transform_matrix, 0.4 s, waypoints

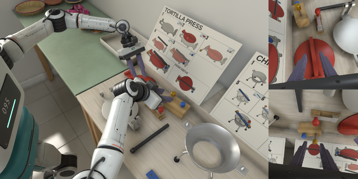R 661 95 137, 69 33 -64, -42 91 2, 42. L 600 297 64, 22 -48 -85, -90 -43 0, 42. Base. Camera 432 -379 742, 13 66 -74, 98 -20 0
right matrix: -0.594 -0.415 0.689 0.661 -0.252 0.909 0.331 0.095 -0.765 0.023 -0.644 0.137; gripper: 0.042
left matrix: 0.363 -0.904 0.225 0.600 -0.769 -0.427 -0.476 0.297 0.526 0.000 -0.850 0.064; gripper: 0.042
base: 0.000 0.000 0.000

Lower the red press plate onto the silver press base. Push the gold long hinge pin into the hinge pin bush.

right matrix: -0.515 -0.438 0.737 0.696 -0.252 0.899 0.358 0.120 -0.819 -0.001 -0.574 0.115
left matrix: 0.369 -0.901 0.229 0.601 -0.766 -0.435 -0.474 0.297 0.526 0.000 -0.850 0.052
